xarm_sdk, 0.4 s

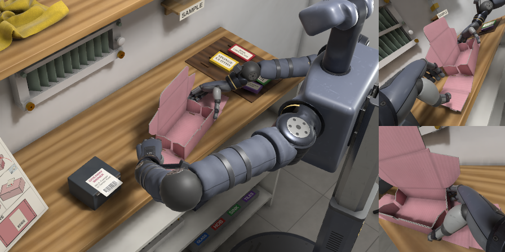R 477 -93 899, -1 79 -62, 100 2 1, 96, tips 15 -13 122, 21 115 119, 5 112 124, -12 104 121, -27 102 104. L 457 214 946, 11 -42 -90, -56 72 -40, 42, tips 15 -18 124, 21 -75 125, 4 -75 125, -13 -76 122, -28 -78 110. Base. Camera -165 1223 2268, 33 -63 -70, -87 -50 5
right.set_servo_cartesian([476.7, -93.0, 899.0, 179.4, -52.0, 91.5])
right.set_gripper_position(850)
right.move_thumb(15.0, -12.6, 122.3)
right.move_index(21.3, 115.1, 119.0)
right.move_middle(4.6, 111.8, 124.4)
right.move_ring(-12.5, 104.2, 121.3)
right.move_little(-27.3, 101.7, 103.7)
left.set_servo_cartesian([457.2, 214.4, 945.8, -156.1, -8.9, -146.0])
left.set_gripper_position(373)
left.move_thumb(15.3, -18.1, 124.4)
left.move_index(21.0, -75.4, 125.1)
left.move_middle(3.6, -75.1, 125.0)
left.move_ring(-12.7, -75.7, 121.5)
left.move_little(-27.7, -77.5, 109.6)
base.move(0.0, 0.0, 0.0)

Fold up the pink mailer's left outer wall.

right.set_servo_cartesian([476.9, -92.8, 898.1, 180.0, -52.0, 91.0])
right.move_thumb(13.1, -1.3, 124.5)
right.move_index(21.4, 111.0, 121.0)
right.move_middle(4.1, 96.0, 126.4)
right.move_ring(-12.5, 104.8, 121.3)
right.move_little(-27.5, 102.5, 103.6)
left.set_servo_cartesian([459.2, 234.7, 914.9, -154.9, -0.2, -161.8])
left.set_gripper_position(374)
left.move_thumb(15.4, -18.0, 124.4)
left.move_little(-27.8, -77.7, 109.6)
base.move(0.1, 0.0, 0.0)
